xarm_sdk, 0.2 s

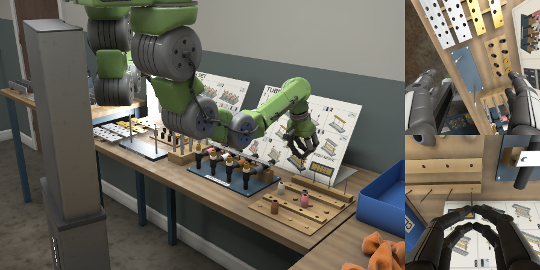R 666 -13 967, 33 10 -94, -29 96 0, 0, tips 18 -8 146, 18 8 147, -18 7 146, -18 -7 146. L 301 588 1069, 0 0 -100, 100 -9 0, 126, tips 18 74 147, 18 -74 147, -18 -74 147, -18 74 147. Base. Camera -263 -995 1529, 44 82 -35, 88 -48 0
right.set_servo_cartesian([666.1, -13.3, 966.6, -179.9, 20.3, -163.1])
right.set_gripper_position(2)
right.move_thumb(18.3, -8.3, 146.2)
right.move_index(18.4, 8.0, 146.7)
right.move_middle(-18.4, 7.0, 145.7)
right.move_ring(-18.4, -6.6, 145.8)
left.set_servo_cartesian([301.4, 588.4, 1068.5, -179.9, -0.1, 84.9])
left.set_gripper_position(850)
left.move_thumb(18.4, 74.0, 146.6)
left.move_index(18.4, -74.1, 146.5)
left.move_middle(-18.4, -74.1, 146.5)
left.move_ring(-18.4, 74.1, 146.5)
base.move(0.0, 0.0, 0.0)

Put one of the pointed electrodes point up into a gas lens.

right.set_servo_cartesian([666.2, -13.3, 993.8, -179.9, 20.1, -163.2])
right.set_gripper_position(0)
right.move_thumb(18.3, -5.9, 144.9)
right.move_index(18.4, 4.8, 145.6)
right.move_middle(-18.4, 5.0, 144.8)
right.move_ring(-18.4, -4.6, 144.9)
left.set_servo_cartesian([301.4, 588.6, 1068.4, -179.9, -0.1, 84.9])
base.move(0.1, 0.0, 0.0)
